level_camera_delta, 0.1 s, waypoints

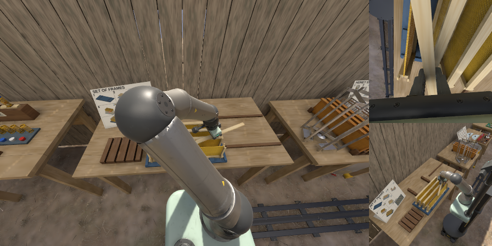R 168 595 404, 27 95 12, -40 0 92, 18. Base. Camera 761, 0 77 64, 100 0 0

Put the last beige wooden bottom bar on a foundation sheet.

R448501479499511500482 B500500500
